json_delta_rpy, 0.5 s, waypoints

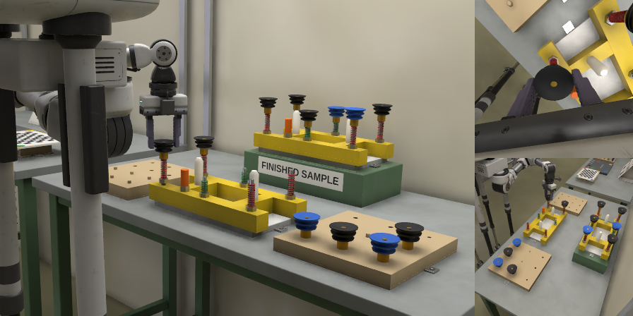R 542 170 131, 1 0 -100, 92 -40 1, 55. Base. Camera -397 -976 407, 71 67 -21, 69 -72 2

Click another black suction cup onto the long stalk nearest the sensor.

{"arm": {"position": {"x": -1.3, "y": 0.5, "z": -6.9}, "rotation": {"roll": -0.2, "pitch": 0.4, "yaw": 0.0}, "grip": 0.61}, "base": {"forward": 0.1, "left": -0.1, "turn_left": 0.0}}
